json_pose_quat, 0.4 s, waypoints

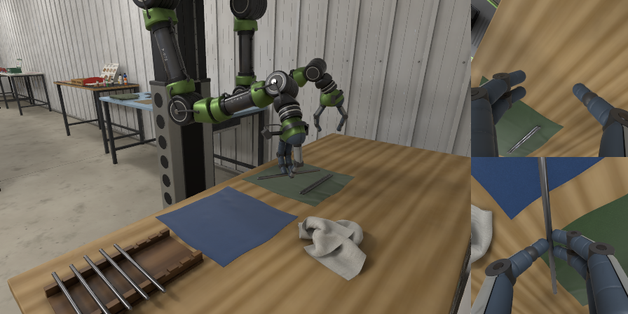R 562 -149 959, 0 -1 -100, -88 47 -1, 3, tips 0 -9 145, 12 11 146, -12 11 146. L 450 298 983, 0 0 -100, 82 57 0, 60, tips 0 39 146, 12 -38 147, -12 -38 147. Base. Camera 980 -808 1279, -65 68 -34, 73 69 -1
{"right": {"position": [0.562, -0.149, 0.959], "rotation": [0.000, -0.517, 0.856, -0.003], "gripper": 0.003, "thumb": [0.000, -0.009, 0.145], "index": [0.012, 0.011, 0.146], "middle": [-0.012, 0.011, 0.146]}, "left": {"position": [0.450, 0.298, 0.983], "rotation": [0.002, 0.462, 0.887, 0.001], "gripper": 0.060, "thumb": [0.000, 0.039, 0.146], "index": [0.012, -0.038, 0.147], "middle": [-0.012, -0.038, 0.147]}, "base": [0.000, 0.000, 0.000]}

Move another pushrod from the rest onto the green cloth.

{"right": {"position": [0.551, -0.023, 0.931], "rotation": [0.001, -0.666, 0.746, -0.001], "gripper": 0.000, "thumb": [0.000, 0.002, 0.140], "index": [0.012, 0.000, 0.141], "middle": [-0.012, 0.000, 0.141]}}
